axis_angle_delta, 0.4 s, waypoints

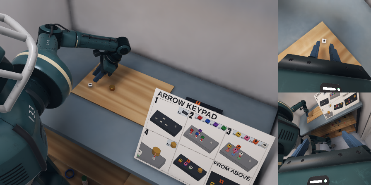R 344 -204 1179, -5 83 -55, 92 -17 -35, 110. L 24 604 868, -55 -25 -80, -42 91 0, 31. Base. Camera 491 -307 1852, -19 65 -73, 95 30 2

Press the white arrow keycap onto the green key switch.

left position: -2.7 -1.3 -4.1; rotation: -0.03 0.05 1.00 0.9
base: 0.0 0.0 0.0
